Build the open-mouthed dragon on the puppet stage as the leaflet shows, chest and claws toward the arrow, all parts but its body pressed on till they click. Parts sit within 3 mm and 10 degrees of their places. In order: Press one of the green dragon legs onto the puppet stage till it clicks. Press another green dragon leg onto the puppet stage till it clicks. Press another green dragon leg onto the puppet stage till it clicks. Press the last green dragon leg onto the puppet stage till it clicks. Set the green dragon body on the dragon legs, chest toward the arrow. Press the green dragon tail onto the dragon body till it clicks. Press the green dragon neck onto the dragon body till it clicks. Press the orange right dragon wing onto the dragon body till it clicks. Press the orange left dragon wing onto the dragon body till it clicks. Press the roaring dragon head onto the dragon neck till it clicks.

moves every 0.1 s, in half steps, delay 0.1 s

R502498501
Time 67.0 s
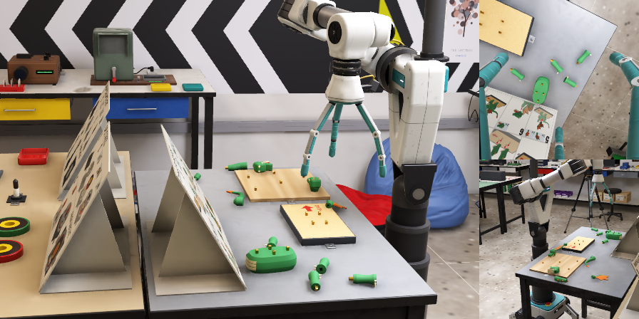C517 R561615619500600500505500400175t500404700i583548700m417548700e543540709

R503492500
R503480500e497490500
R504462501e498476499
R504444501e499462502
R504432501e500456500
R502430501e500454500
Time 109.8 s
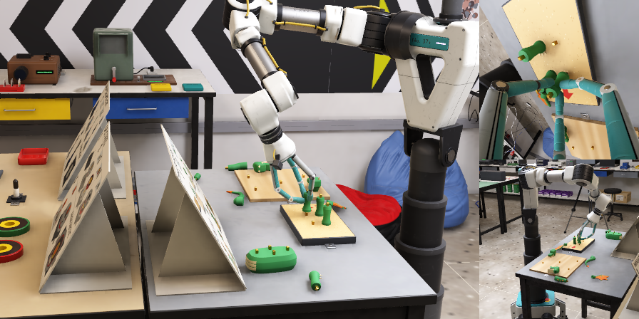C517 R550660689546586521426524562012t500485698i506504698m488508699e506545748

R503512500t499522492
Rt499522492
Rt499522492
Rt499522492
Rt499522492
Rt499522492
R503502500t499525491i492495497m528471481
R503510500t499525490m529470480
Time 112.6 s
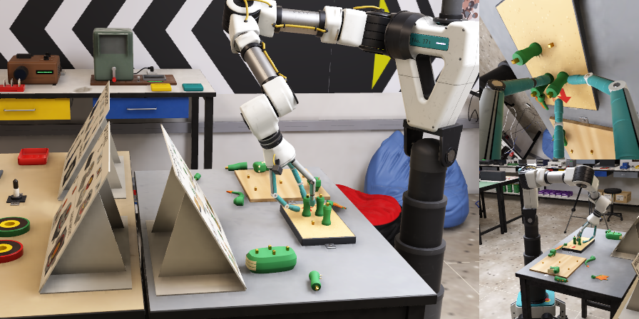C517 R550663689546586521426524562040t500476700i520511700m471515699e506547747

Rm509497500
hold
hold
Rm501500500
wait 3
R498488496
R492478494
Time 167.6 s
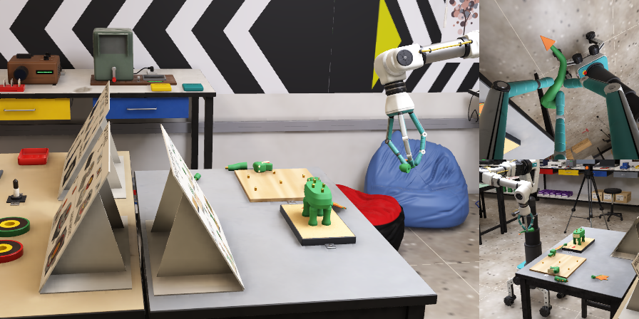C517 R629647734523593470567463436017t500483700i511509698m489509698e703557754

R486506462500492520500
R474514432501484536500
R462520408501478548500
R455526388504474558500
R449528378504472564500
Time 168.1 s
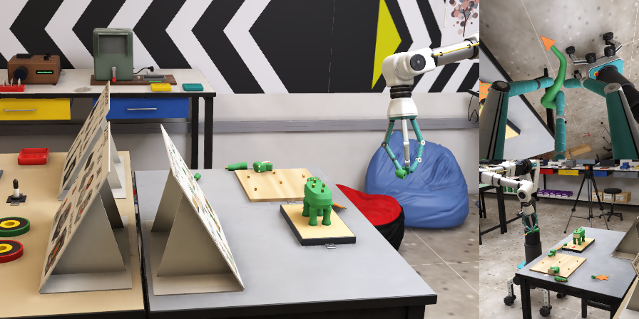C517 R623650724507596472579477443017t500483700i511509698m489509698e706557754

R448530373508470566500
R448530373509470567500
R449530376510470566500
R450530377512472564500
R452528381514472561500
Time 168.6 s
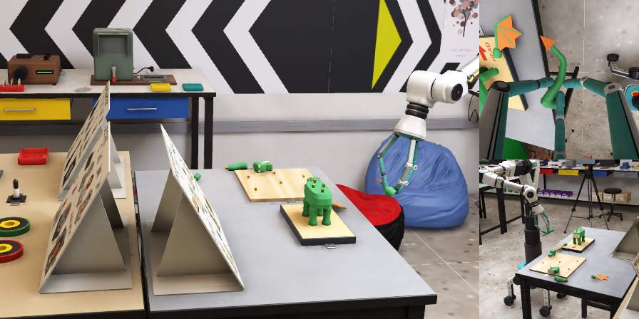C517 R610657701471593477590519460017t500483700i511509698m489509698e709556755

R456528383515474557500
R458528387516476555500
R459530386519478555500
R457532385520478556500
R456534383524478558500e407576457
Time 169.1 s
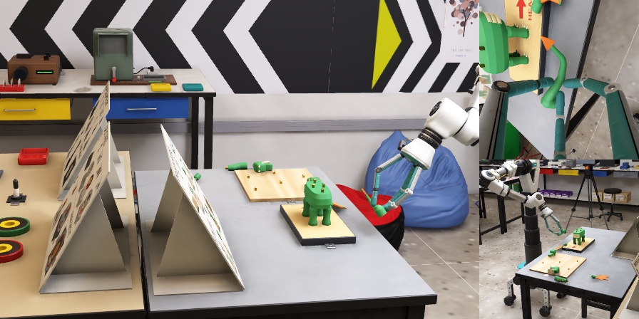C517 R598662679441579481581555479017t500483699i511509698m489509698e698564752

R454534385524480558500e404584447
R458526400521484551500
R469518421517488541500
R482508451
hold
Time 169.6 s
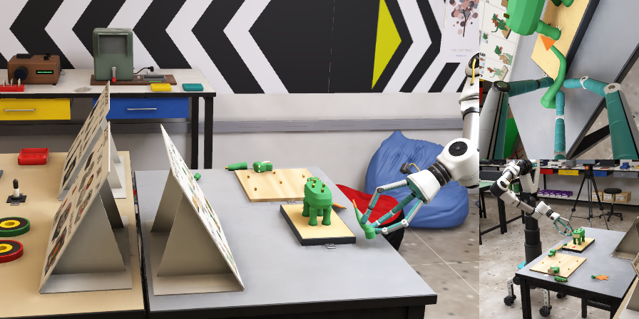C517 R588667659420557483558581499017t500483699i511509698m489509698e679581741

hold
hold
hold
hold
R500508497502500501500
R495518496
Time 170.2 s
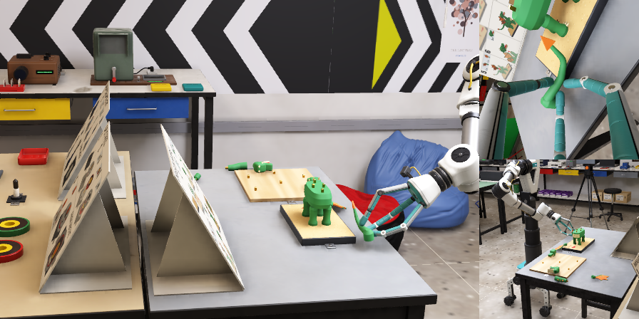C517 R587667658419556483557582499017t500483699i511509698m489509698e678582741

R492524497
R492524497
R492520497
R495514496
R495508496
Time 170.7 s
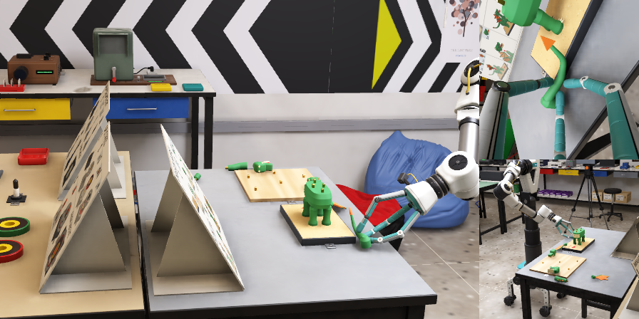C517 R585672658418556484556583500017t500483699i511509698m489509698e677584739

hold
hold
hold
Rt500505498i498497499m502496499
Rt500500499i503499500m497499500
Rt500494500i508503501m492502501
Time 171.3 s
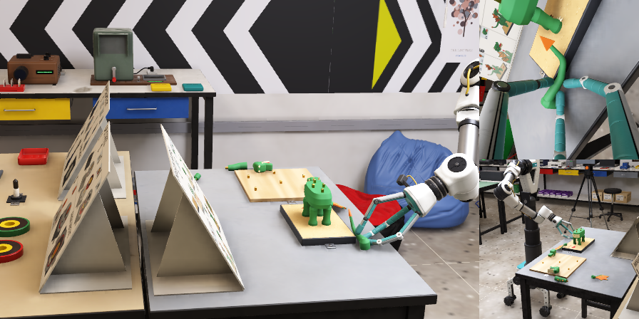C517 R585673658418556484556583500017t500483699i511509698m489509698e676585738

Rt500493500i510504501m490503501
Rt500493501i511505502m490503502
Rt500497500i511505502m493503501
Ri509506502m498501500
R503498500501502498500t500501500i508506502m501500500
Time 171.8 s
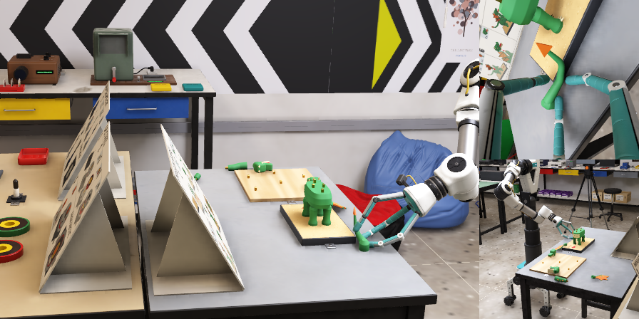C517 R584673657418555484556583500035t500475699i519509698m477513700e676585738

Ri507507502
R503498502i507507502m501499500
R505500504500500500500i506508502
R504498505
R505498506i505508502
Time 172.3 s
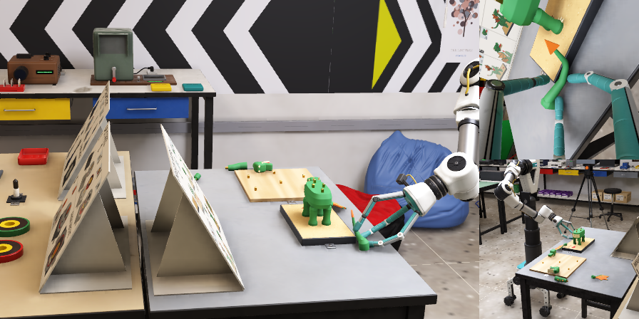C517 R584672658419556485557582500036t500476700i522510699m478513700e676585738

Ri505508502
R506496505i505508502
R506496505
R511496506
R519496505i503507501
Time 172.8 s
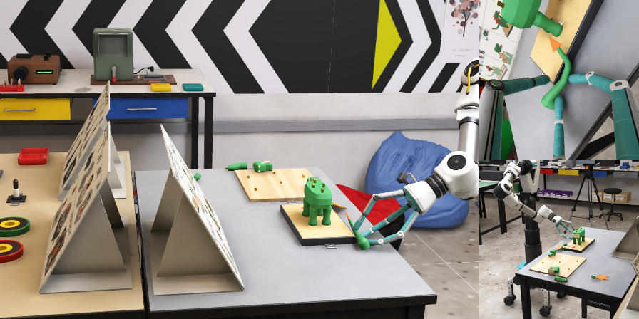C517 R585672659418556484556583500037t500476700i523513700m478513700e677584739

R526490505i503506501
R532478504i501505501
R534466505i501504500
R530456503i499499500
R524460501i497495499
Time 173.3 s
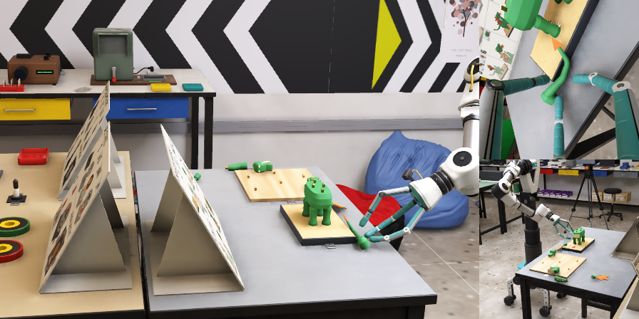C517 R589669660419556484557582500040t500476700i525518701m478512700e680582741

R516472499i497494499
hold
Ri499498499
hold
hold
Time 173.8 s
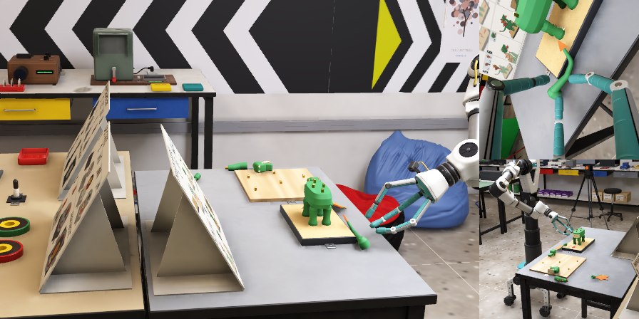C517 R592665661419556484557582500036t500476700i521512699m478512700e682580743

R496492495500502493500t500501500i499500500m501499500
R492484491502502481500
R482474487503504467500
R478468483503506457500
R475466481503508447500
R475470476504508442500e438452473
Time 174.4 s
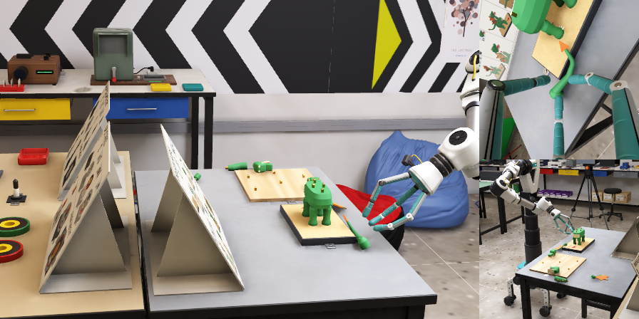C517 R590663660427567487568574499034t500477700i521512699m479511700e679577743

R474474475506508439500e423452459
R474480475506508439500
R474484475507510438500
R474488475507512438500
R474492475507512438500
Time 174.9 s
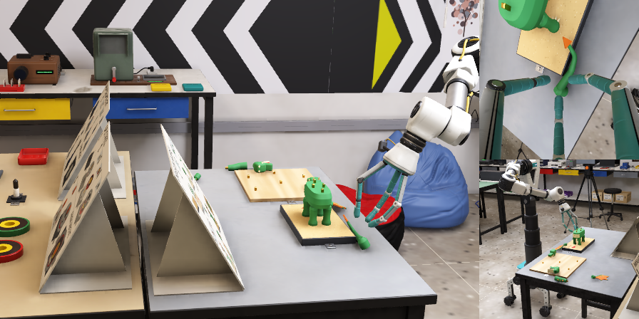C517 R585660656458590492591542496034t500477700i520512699m479511700e665569734

R472492474509512439500
R472494474510512440500
R471494473510512440500
R472496474513512440500
R471496473512510441500
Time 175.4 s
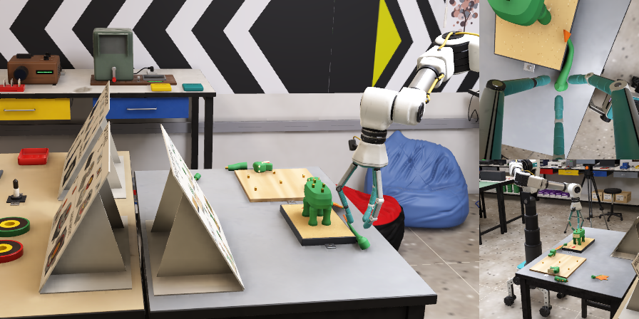C517 R581660653498600500599502489034t500477700i520512699m479511700e646564715

R472496474512510444500
R474498478512510448500
R479498481513508457500
R487500485511506466500
R493498490507504478500
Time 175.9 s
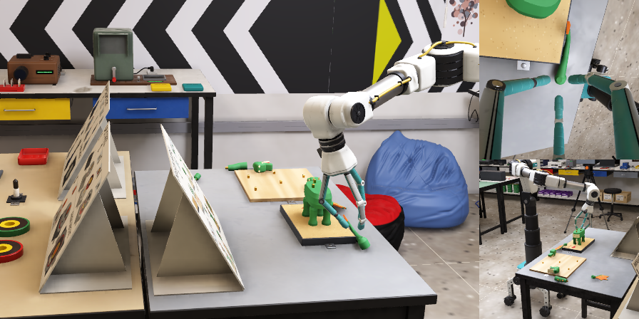C517 R578660649536593507592466482034t500477700i520512699m479511700e632568684

hold
hold
hold
hold
hold
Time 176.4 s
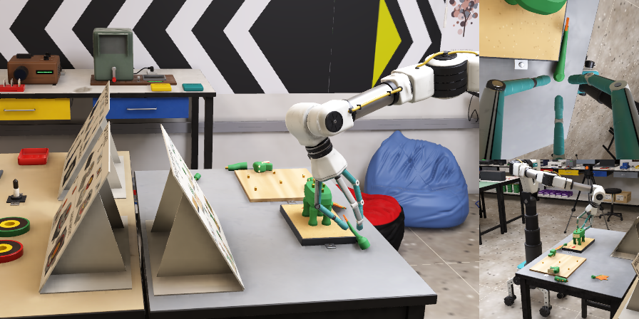C517 R577660648546589508588457479034t500477700i520512699m479511700e629571670

hold
hold
R507496498
hold
hold
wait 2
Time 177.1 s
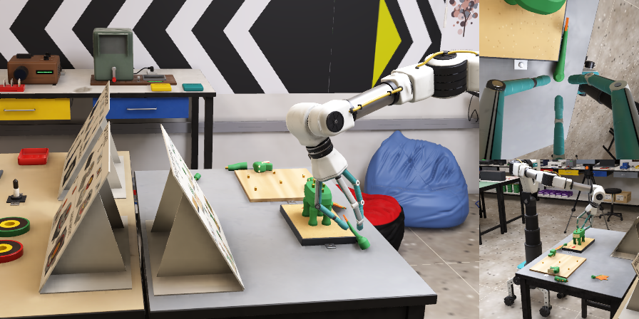C517 R577660648545589509588457479034t500477700i520512699m479511700e630571670

R514514501
R523532503e503512512
R532550504
R535554504
R532550504
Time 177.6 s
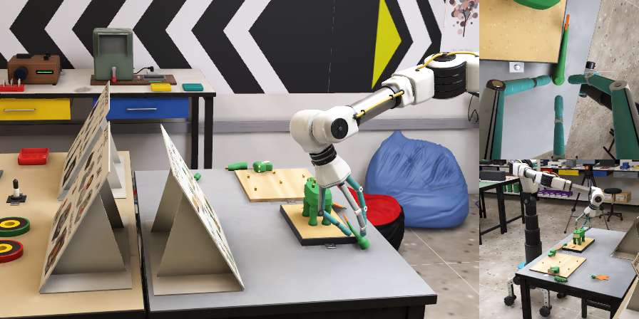C517 R580665648545589509588457479034t500477700i520512699m479511700e630572673

R526540502
R517524501
hold
hold
Rt500503500i498499500m503499500
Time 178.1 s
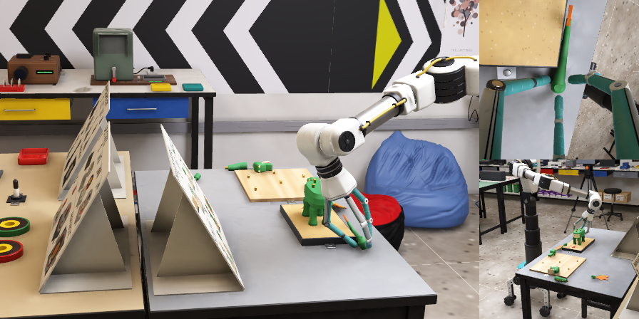C517 R583672649545589509588457479034t500477700i520512699m479511700e631575676

Rt500505500i496498500m505498500
Rt500505500i496498500m505498500
Rt500505500i496498500m505497500
Rt500505500i496498500m505497500
Rt500505500i496497500m505497500
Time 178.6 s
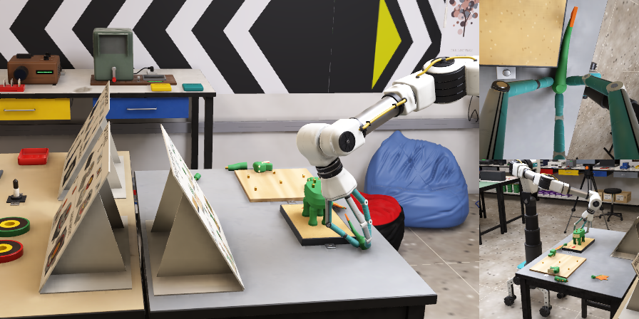C517 R583672649545589509588457479022t500483700i516510699m485509700e631575677

Rt500501500i500499500m501499500
Rt500511496i486491495m515491494
Rt500522491i473484487m528483486
Rt500530486i463479480m537478479
Rt500522491i472484487m527483486
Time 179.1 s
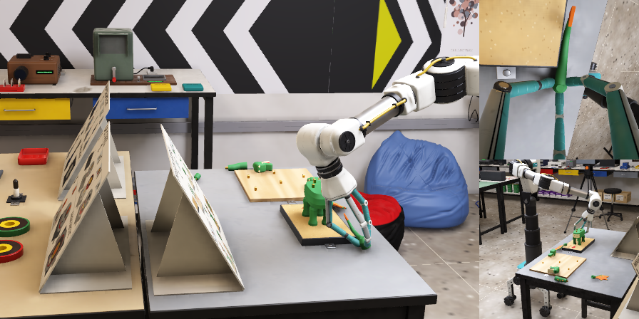C517 R583672649545589509588457479016t500487699i513508699m488508699e631575676

Rt500519493i475484488m525484488
hold
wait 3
R503496500
R503486500
R503476500
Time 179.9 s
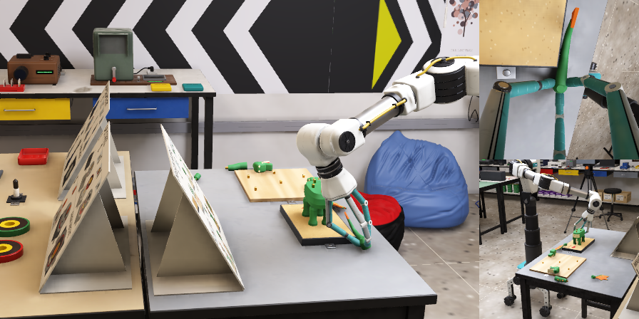C517 R583672649545589509588457479016t500487698i513509699m489508699e631575676

R504460498
R506450499
R503444500
R503448500e500474510
R504462498e497480500
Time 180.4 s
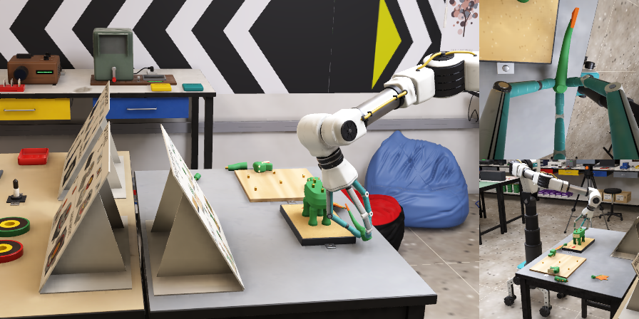C517 R583665649545589509588457479016t500487698i513509699m489508699e631572680

hold
hold
hold
hold
R500480503505512504500
R498462506511524506500
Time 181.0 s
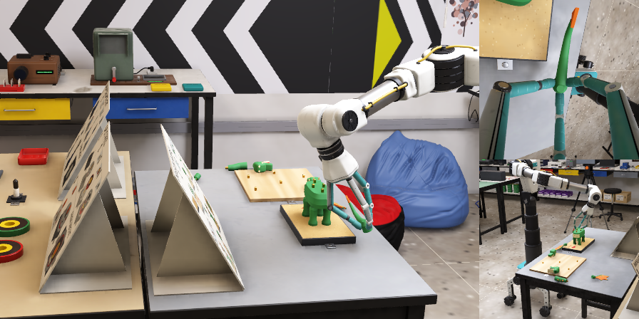C517 R584661649545589509588457479016t500487698i513509699m489508699e631569681

R493432512519544512500
R489410517525560517500
R487394520528572519500e509436547
R485390523528578519500e510434543
R485398523528582519500e511438538
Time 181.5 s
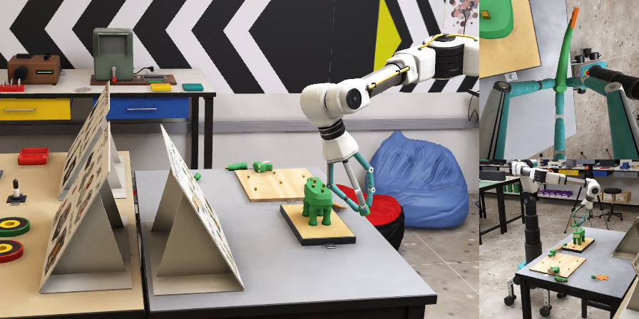C517 R581648651540591507580469449016t500487698i513509699m489508699e632561688

R485414523527584518500e510448533
R485434523525584517500i473482487m526482487e513460530
R485454523523584515500t500518494i474483488m525483488e513468525
R485472523523584515500
R485486523521586516500i475484488m525484488
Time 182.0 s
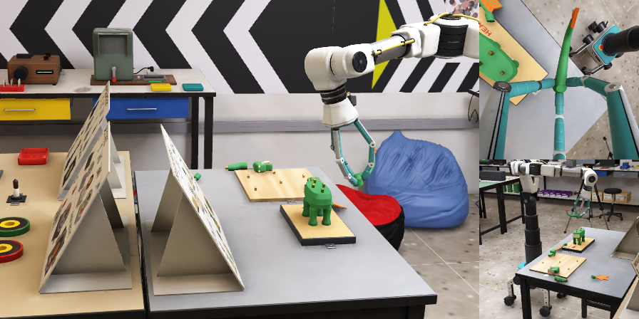C517 R577633656531595503541490409016t500487699i513509699m488507699e635550696

R483492522521586516500
R483494525518586516500
R483496525516586515500e513490525
R485496523513588515500t500519493
R483496525512588514500
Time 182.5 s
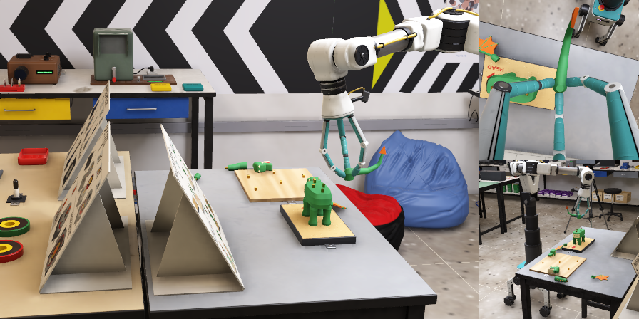C517 R572631661522597501483505402016t500486699i513508699m488507699e638547702

R485498523510588513500
R483500525509588512500
R483502522508588513500e515494524
R485506523506590512500
R483510522504590511500
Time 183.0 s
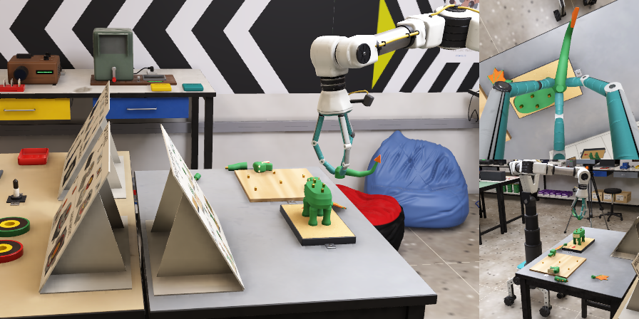C517 R568632666513599497429507430016t500486699i513508699m488507699e641546708

R485516523502590511500
R483520522500588510500t500522491i472481485m528483485
R485522523498586509500t500525490i468479483m532481483e511510521
R486522522497582508500t500523491i470480484m530482485e511508518
R488520519497570508500t500519493i475483487m524485488e508508516
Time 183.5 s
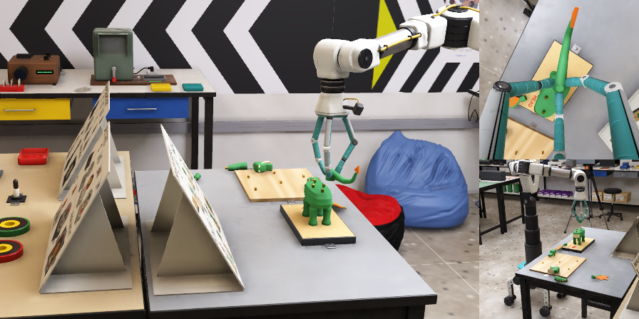C517 R563635671503600494401502485015t500487699i513508699m489507699e644547712

R493516512498554506500t500520492i473482486m526484487e509504512
R497508508498532503500t500519493i475483488m524485488e505504506
R500502503499516502500e503502502
R500496500499506502500
hold
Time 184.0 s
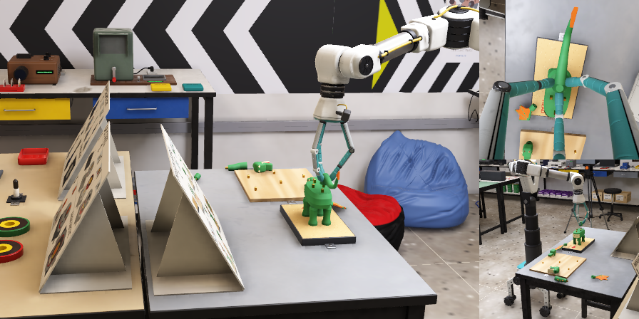C517 R561639674497600492402499520015t500486699i513508699m488507699e646547715

hold
hold
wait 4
R500504497500500497500
R497512498499500494500
R497516498
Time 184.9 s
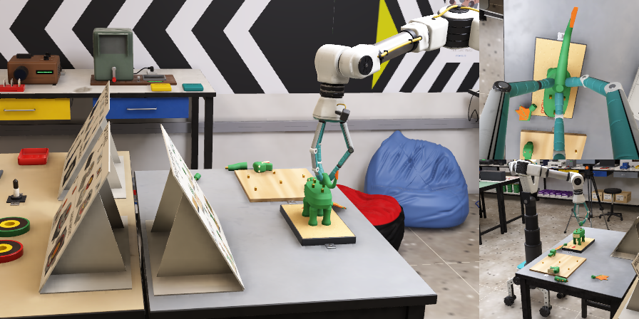C517 R560639674498600492402499521015t500486699i513508699m488507699e646547715

R498518499
R501518498
R503516500
R501512498
hold
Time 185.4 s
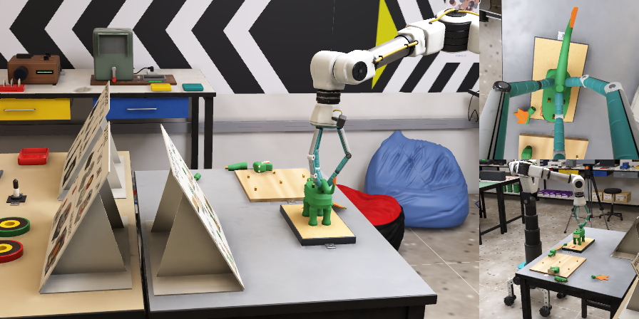C517 R560643674499600492402501520015t500486699i513508699m488507699e644549713

hold
R504498498
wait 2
R503504500t500521492i473481486m527483487
R503512500
R503520500
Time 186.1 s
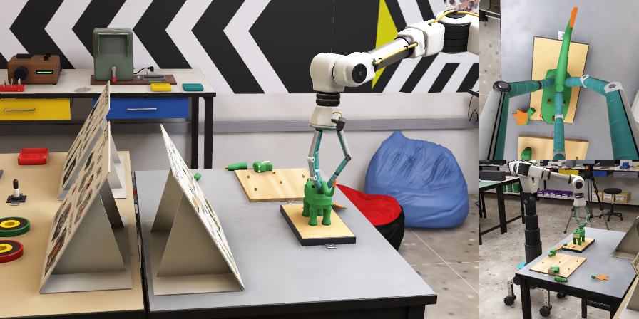C517 R559645674499600492402501520015t500486699i513508699m489507699e644550712

R503522500t500524491i470480484m529482485
R503516500t500527489i466479481m533480482
R503508500501498498500t500531487i463477479m536478480
R503498500t500532486i461476477m538477478
R504492498t500531487
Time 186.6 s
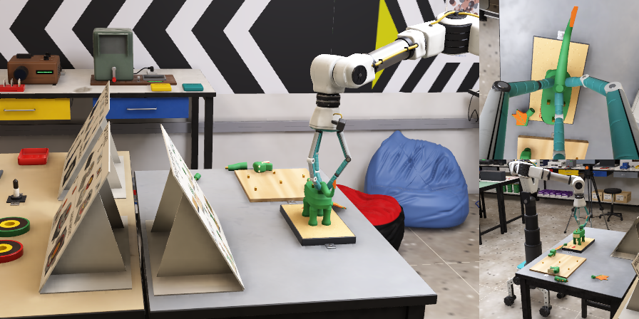C517 R559645674499600492402501520015t500486698i513507698m489506698e644550712

R504492498i461475477
R504492498
Rt500528488i464477479m530481484
Rt500522492i472481485m523485489
hold
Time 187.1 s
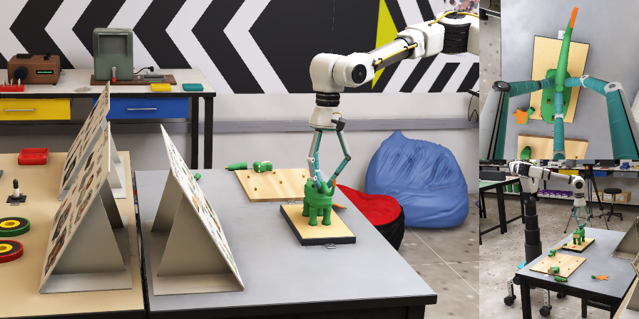C517 R559644674500600492402501520014t500486699i513507698m491505697e644550712

hold
R504500498m523485490
R504504498t500517494i479485490m517489493
Rt500506498i493495497m506496498
Rt500499500i500501500m499500500
Rt500499500i501501500m499501500
Rt500499500i501501500m498501501
